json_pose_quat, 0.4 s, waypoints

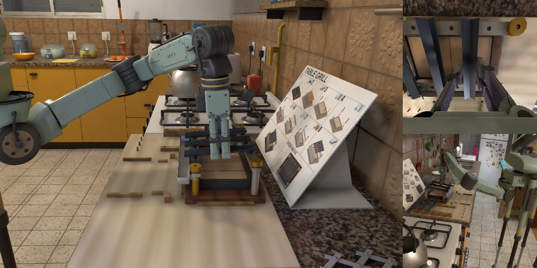R 713 -175 105, 9 -2 -100, -22 -97 0, 25. Base. Camera 481 -860 401, 25 91 -34, 97 -26 1
{"arm": {"position": [0.713, -0.175, 0.105], "rotation": [0.006, 0.993, -0.112, 0.044], "gripper": 0.025}, "base": [0.000, 0.000, 0.000]}

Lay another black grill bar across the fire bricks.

{"arm": {"gripper": 0.040}}
